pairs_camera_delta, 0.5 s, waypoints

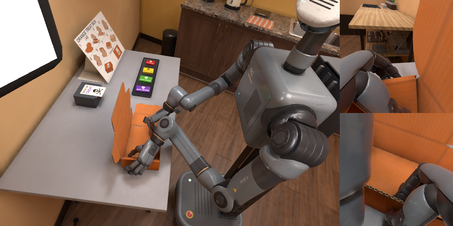R -57 106 967, 5 91 40, -100 5 1, 0, tips 17 27 122, 23 40 121, 6 41 120, -12 44 118. L -170 206 818, -77 46 43, 1 -67 74, 53, tips 16 -11 124, 26 -79 125, 6 -81 125, -15 -77 121. Base. Camera 804, 12 -68 -73

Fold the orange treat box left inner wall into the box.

R: position x=+1 y=+10 z=+11 rotation rx=+0.1 ry=+0.5 rz=-0.5 thumb thumb_x=+4 thumb_y=+33 thumb_z=-13 index index_x=-1 index_y=-13 index_z=-7 middle middle_x=+0 middle_y=-3 middle_z=-1 ring ring_x=+0 ring_y=+0 ring_z=+0 | L: position x=-11 y=+7 z=-2 rotation rx=-13.7 ry=-3.6 rz=+1.3 grip=-1 thumb thumb_x=+0 thumb_y=-2 thumb_z=+0 index index_x=+0 index_y=-2 index_z=+0 middle middle_x=+0 middle_y=+0 middle_z=+1 ring ring_x=+0 ring_y=-5 ring_z=+0 | base forward=+0 left=+0 turn_left=+0.0
